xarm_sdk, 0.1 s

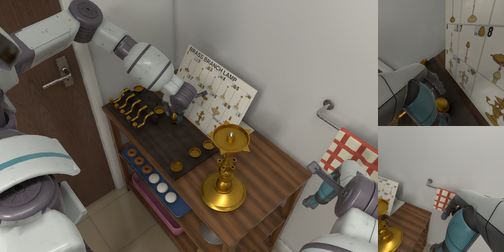R 565 -504 445, 0 35 -93, 100 2 1, 43, tips 21 15 153, 22 101 155, 9 55 93. L 689 214 55, 0 0 -100, -13 -99 0, 46, tips 22 -25 153, 34 -91 155, 9 -91 155. Base. Camera 61 -608 1117, 44 51 -74, 76 -65 0
right.set_servo_cartesian([564.7, -504.3, 444.5, 179.5, -20.8, 91.6])
right.set_gripper_position(305)
right.move_thumb(21.3, 14.7, 153.0)
right.move_index(21.6, 101.0, 154.7)
right.move_middle(8.8, 54.6, 92.9)
left.set_servo_cartesian([689.0, 214.0, 55.5, 179.9, 0.0, -7.4])
left.set_gripper_position(327)
left.move_thumb(21.6, -25.1, 153.2)
left.move_index(34.0, -91.2, 154.6)
left.move_middle(9.0, -91.2, 154.7)
base.move(0.0, 0.0, 0.0)

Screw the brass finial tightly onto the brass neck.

right.set_servo_cartesian([564.8, -504.1, 444.2, 179.5, -20.8, 91.6])
right.set_gripper_position(302)
right.move_thumb(21.9, 15.0, 153.1)
right.move_index(21.6, 101.6, 154.7)
right.move_middle(8.8, 54.7, 92.4)
left.set_servo_cartesian([688.9, 214.0, 53.9, 179.9, 0.0, -7.4])
left.set_gripper_position(290)
left.move_thumb(21.6, -27.0, 153.2)
left.move_index(34.0, -89.2, 154.6)
left.move_middle(9.0, -89.1, 154.8)
